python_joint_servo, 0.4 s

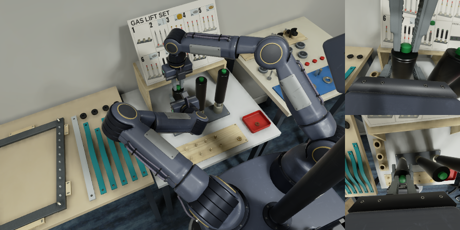R joints -27 62 17 50 -31 83 44, 549 91 306, 0 0 -100, 0 -100 0, 19. L joints 21 62 40 123 13 -76 -57, 564 92 235, 95 -5 -29, -5 -100 0, 50. Torso joints 539. Base. Camera -94 349 1051, 56 -19 -81, -39 -92 -5
right.servo_j([-0.476, 1.083, 0.293, 0.871, -0.538, 1.453, 0.773])
right.gripper.move(0.019)
left.servo_j([0.367, 1.087, 0.698, 2.139, 0.221, -1.332, -0.993])
left.gripper.move(0.050)
torso.move(0.539)
base.move(0.000, 0.000, 0.000)

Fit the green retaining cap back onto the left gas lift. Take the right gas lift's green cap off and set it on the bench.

right.servo_j([-0.467, 1.099, 0.287, 0.891, -0.540, 1.419, 0.777])
right.gripper.move(0.000)
left.servo_j([0.367, 1.087, 0.697, 2.135, 0.224, -1.327, -0.995])
left.gripper.move(0.040)
